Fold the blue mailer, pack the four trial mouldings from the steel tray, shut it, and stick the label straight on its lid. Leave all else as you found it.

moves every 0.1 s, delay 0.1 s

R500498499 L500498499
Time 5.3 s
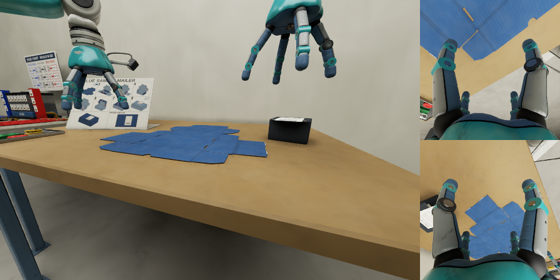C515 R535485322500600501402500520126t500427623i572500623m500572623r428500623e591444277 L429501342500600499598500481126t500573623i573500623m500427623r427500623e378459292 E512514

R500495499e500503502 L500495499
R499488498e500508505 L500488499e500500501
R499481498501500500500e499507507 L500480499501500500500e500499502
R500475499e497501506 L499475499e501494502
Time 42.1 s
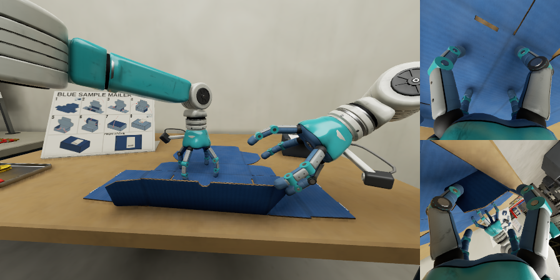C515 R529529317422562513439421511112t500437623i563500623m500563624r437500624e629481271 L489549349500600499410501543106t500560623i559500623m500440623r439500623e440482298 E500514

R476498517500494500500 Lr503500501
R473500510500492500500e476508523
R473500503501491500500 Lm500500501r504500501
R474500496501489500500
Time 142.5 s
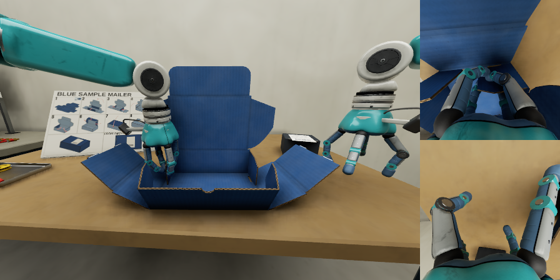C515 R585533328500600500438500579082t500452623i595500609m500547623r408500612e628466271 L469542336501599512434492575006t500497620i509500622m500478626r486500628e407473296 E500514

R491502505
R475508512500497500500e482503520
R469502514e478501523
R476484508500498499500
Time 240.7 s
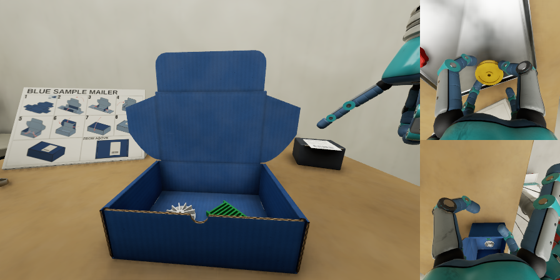C515 R568512297500600500424500435046t500470611i597500608m500529611r403500608e631456263 L332541324499600500405499469044t500528623i538500623m500471626r444500623e365469263 E500514

R500499499 L500484500
hold
hold
L500499499
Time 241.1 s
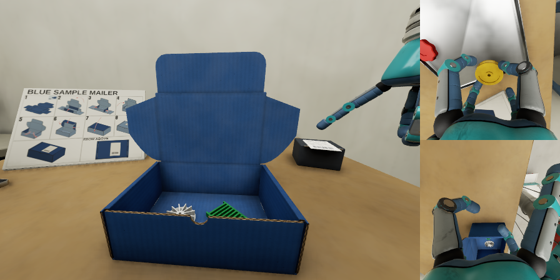C515 R567512297500600500424500435046t500470611i597500608m500529611r403500608e631456263 L332538325499600500405499469044t500528623i538500623m500471626r444500623e365467262 E500514

L501497499
L503487499
L508476499
L523469498500499500500
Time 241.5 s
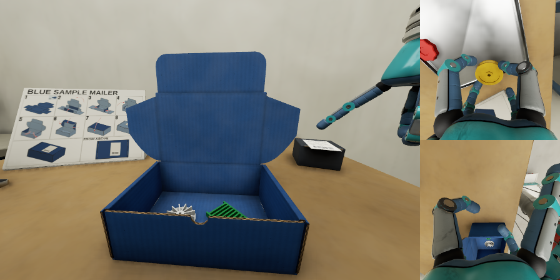C515 R567512297500600500424500435046t500470611i597500608m500529611r403500608e632456263 L333534324499600500405499468044t500528623i538500623m500471626r444500623e364465260 E500514

L537468498500498500500
L545469498500498500500
L547470499500498500500
L547471499500498500500e501484490
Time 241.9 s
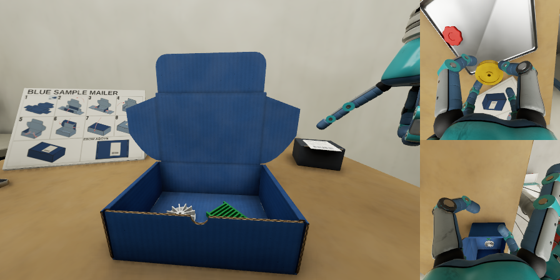C515 R567512297500600500424500435046t500470611i597500608m500529611r403500608e631456263 L349522324499600500406499466044t500528623i538500623m500471626r444500623e362456254 E500514

L547472498500498500500e503484495
L548472498500497499500
L548472498500497499500
L549475498500498500500
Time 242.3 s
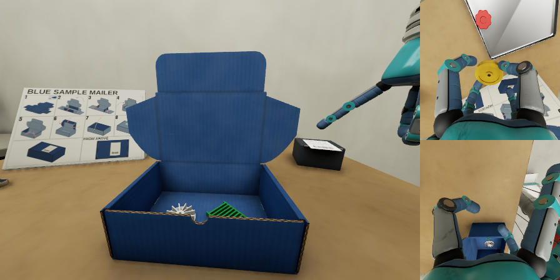C515 R567512297500600500424500435046t500470611i597500608m500529611r403500608e631456263 L369510324499600500407500462044t500528623i538500623m500471626r444500623e364450252 E500514

L550479497500498500500
L552484496500497499500e509489509
L554490496500497499500
L554495495500497500500
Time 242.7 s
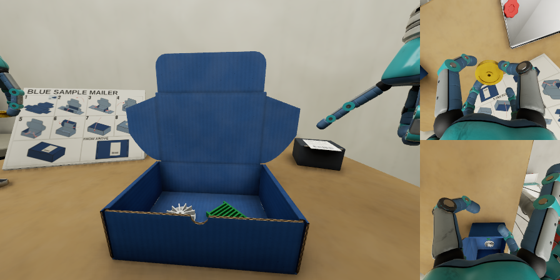C515 R567512297500600500424500435046t500470611i597500608m500529611r403500608e631456263 L391502323500600500409500459044t500528623i538500623m500471626r444500623e368446256 E500514

L554498494500497500500
L554498493500497499500e516491517
L554499492500497499500
L554499490500496500500
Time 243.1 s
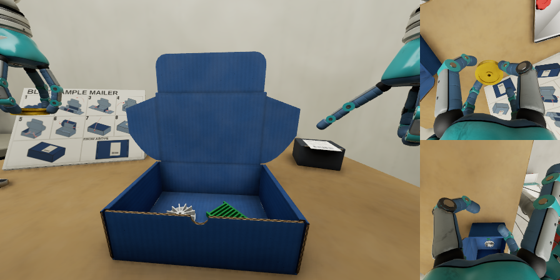C515 R567512297500600500424500435046t500470611i597500608m500529611r403500608e631456263 L415502321500600500411500455044t500527623i538500623m500471626r444500623e374442263 E500514

L553499487500496500500
L553499485500496499500e523489517
L552498483500496499500
L551498482500496500500
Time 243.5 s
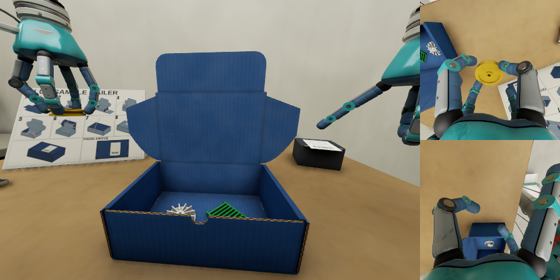C515 R567512297500600500424500435046t500470611i597500608m500529611r403500608e631456263 L438502316500600500414500450044t500527623i538500623m500471626r444500623e384438271 E500514

L551499480500496500500
L550499478500497499500
L549499476501496499500e533488513
L548499473501496499500e536487511
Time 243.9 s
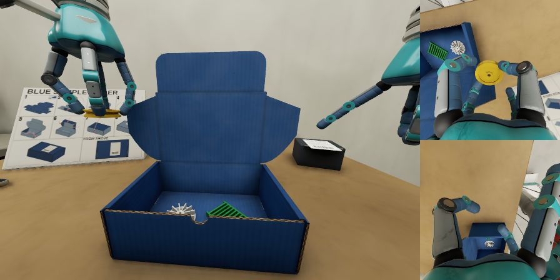C515 R567512297500600500424500435046t500470611i597500608m500529611r403500608e631456263 L460502307500600500417500445044t500527623i538500623m500470626r444500623e397434278 E500514

L548501473500496500500e538489511
L547506473500496500500e541493511
L546512474500496499500e542495510
L544518474500496499500
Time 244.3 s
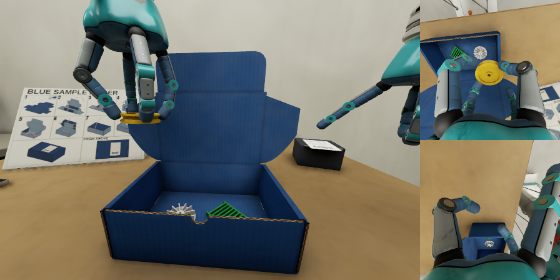C515 R567512297500600500424500435046t500470611i597500608m500529611r403500608e631456263 L483505295500600500421500439044t500527623i538500623m500470626r444500623e415430283 E500514

L542521475500497499500
L542524475500497499500
L540524477500497500500
L533520480500497500500e539506502
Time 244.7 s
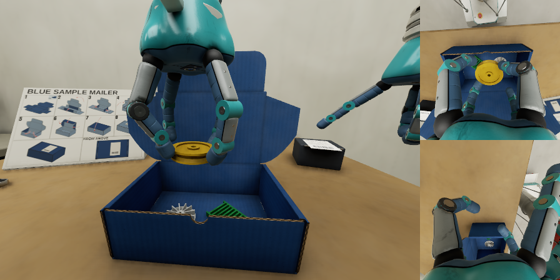C515 R567512297500600500424500435046t500470611i597500608m500529611r403500608e631456263 L501515284499600500424500435044t500527623i538500623m500470626r444500623e435432286 E500514

L524514485e530504499
L512507492500499499500
hold
L500499499
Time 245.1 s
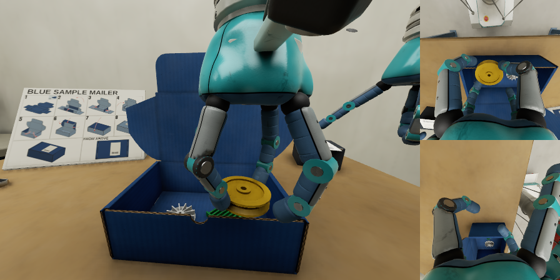C515 R567512297500600500424500435046t500470611i597500608m500529611r403500608e631456263 L507520281500600500425500434044t500527623i538500623m500470626r444500623e443434286 E500514

hold
Lt500501500i510500500r508500500
Lt500502501
hold
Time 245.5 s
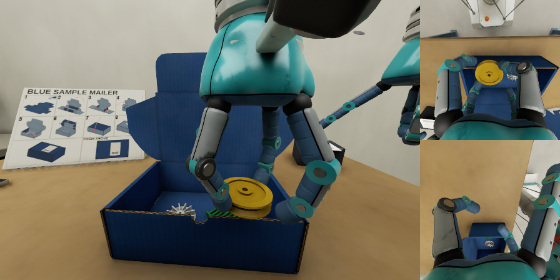C515 R567512297500600500424500435046t500470611i597500608m500529611r403500608e631456263 L508520280500600500425500434045t500530623i542500623m500472626r447500623e443434286 E500514

Lt500495500
Lt500488497
Lt500482495
Lt500477492
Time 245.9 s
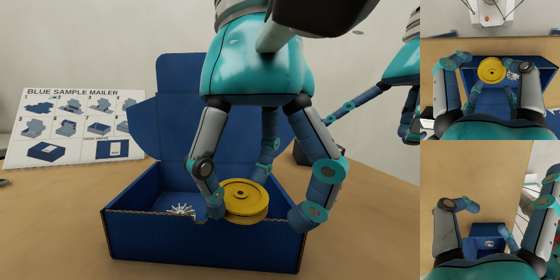C515 R567512297500600500424500435046t500470611i597500608m500529611r403500608e631456263 L507520280500600500425500434044t500534625i548500623m500477625r452500623e443434286 E500514

hold
Lt500498499
hold
hold
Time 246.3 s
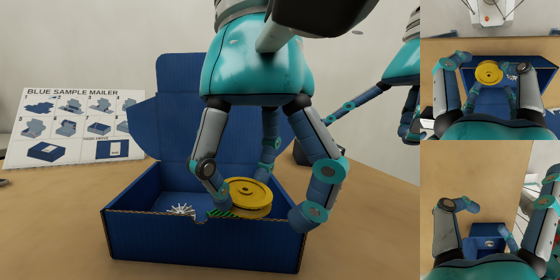C515 R567512297500600500424500435046t500470611i597500608m500529611r403500608e631456263 L507520280500600500425500434045t500530623i548500623m500472626r452500623e443434286 E500514

Lt500496499
Lt500489497
L500499503t500484495
L502502522t500479493
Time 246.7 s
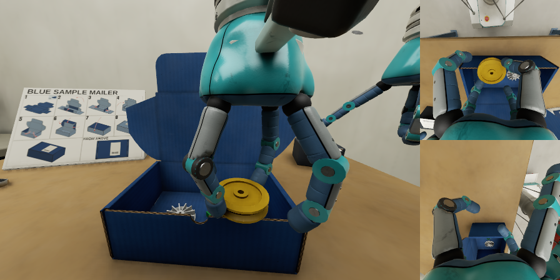C515 R567512297500600500424500435046t500470611i597500608m500529611r403500608e631456263 L508520281500600500425500434044t500533624i548500623m500476625r452500623e443434286 E500514

L503507542
L503512550t500497500e501522511
L503518546t500499500
L502531528t500499501
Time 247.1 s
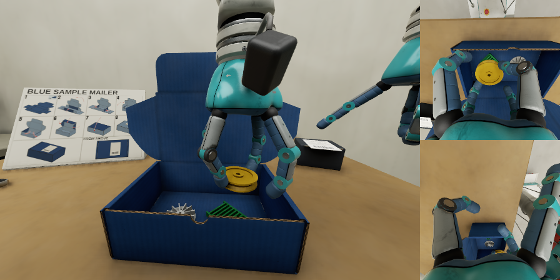C515 R567512297500600500424500435046t500470611i597500608m500529611r403500608e631456263 L509524298500600500425500434045t500530624i548500623m500472626r452500623e443443291 E500514

L501543510t500494499
L501539501t500488497
L501526499t500483495e508513503
L500515499t500479492
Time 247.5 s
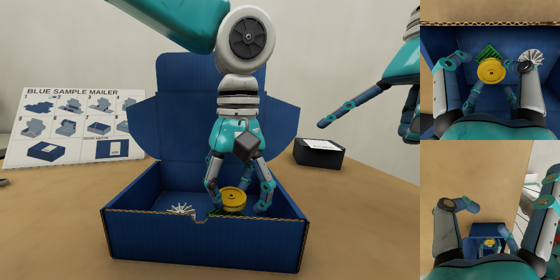C515 R568512297500600500424500435046t500470611i597500608m500529611r403500608e631456263 L509541303500600500425500434044t500532624i548500623m500475625r452500623e446453294 E500514

L499510499
L500507499
L500504499t500501500
Lt500503501
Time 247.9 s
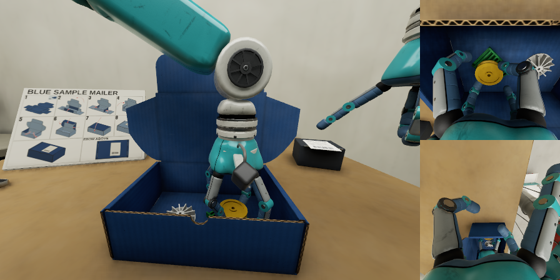C515 R567512297500600500424500435046t500470611i597500608m500529611r403500608e631456263 L509545303500600500425500434044t500527622i548500623m500470626r452500623e447455294 E500514

Lt500503502
L500499499t500497501
Lt500490499
Lt500483496
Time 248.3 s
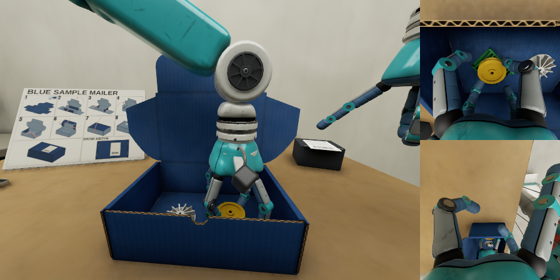C515 R567512297500600500424500435046t500470611i597500608m500529611r403500608e631456263 L509545303500600500425500434045t500536625i548500623m500478625r452500623e447455294 E500514

hold
Lt500519498m500488500
Lt500525498
Lt500527497m500490498
